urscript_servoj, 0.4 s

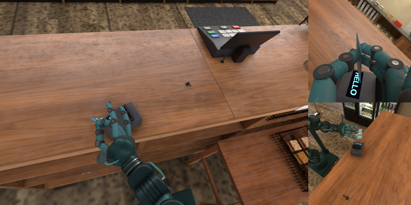R joints -54 -15 128 27 -13 65, 421 295 139, 88 45 -13, 43 -70 57, 0, tips 0 -8 143, 35 79 144, 12 7 146, -12 6 147, -35 79 144. Camera 213 250 654, 44 -24 -86, -24 -96 15
servoj([-0.9378, -0.2671, 2.2269, 0.4760, -0.2220, 1.1336])
rq_move(255)
set_thumb([0.000, -0.008, 0.143])
set_index([0.035, 0.079, 0.144])
set_middle([0.012, 0.007, 0.146])
set_ring([-0.012, 0.006, 0.147])
set_little([-0.035, 0.079, 0.144])

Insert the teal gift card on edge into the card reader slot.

servoj([-0.8946, -0.3190, 2.1972, 0.5963, -0.1666, 1.5128])
set_thumb([0.000, 0.005, 0.137])
set_middle([0.012, -0.004, 0.141])
set_ring([-0.012, -0.007, 0.140])
set_little([-0.035, 0.079, 0.145])
